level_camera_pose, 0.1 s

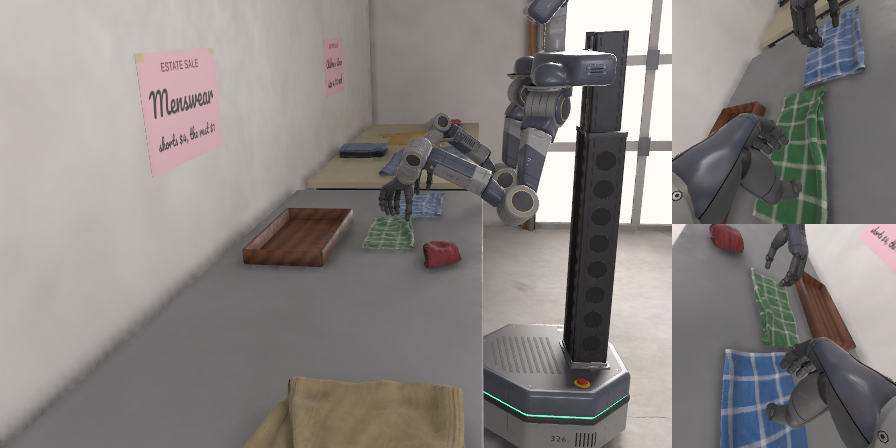R 270 518 2019, -2 100 -2, -69 -3 -72, 53, tips 15 13 124, 21 81 126, 4 81 126, -13 81 122, -27 83 110. L 169 517 1732, -1 100 3, 40 3 -91, 53, tips 15 -13 124, 21 -80 126, 4 -81 125, -13 -81 122, -28 -83 109. Base. Camera 1357, -2 30 95, 100 5 0
R568629755498600498431497428053t500500500i500500500m500500500r500500500l500500500 L542629683499600503540503409053t500500500i500500500m500500500r500500500l500500500 B500500500

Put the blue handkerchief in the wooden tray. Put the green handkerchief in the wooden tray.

R568630759498600498441497419056t500499500m500501500l500501500 L541630686499600502528503404055i500499500m500499500r500499500l500499500
